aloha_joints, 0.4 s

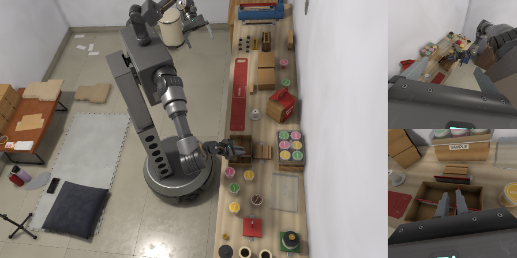R joints -34 74 -43 121 51 -29 -125, 324 -498 888, 81 -13 -58, -16 -99 0, 17. L joints 101 14 -52 133 -61 1 -57, 311 -98 1378, -3 -87 -50, -99 10 -11, 110. Torso joints 846. Camera -107 -1326 2461, 13 57 -81, 91 -39 -13
[1.767, 0.252, -0.911, 2.316, -1.068, 0.014, -0.994, 1.00, -0.592, 1.291, -0.754, 2.104, 0.893, -0.500, -2.176, 0.16, 0.846]

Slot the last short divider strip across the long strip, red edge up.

[1.767, 0.252, -0.911, 2.318, -1.068, 0.014, -0.993, 1.00, -0.566, 1.455, -0.767, 1.966, 0.698, -0.187, -2.039, 0.16, 0.846]
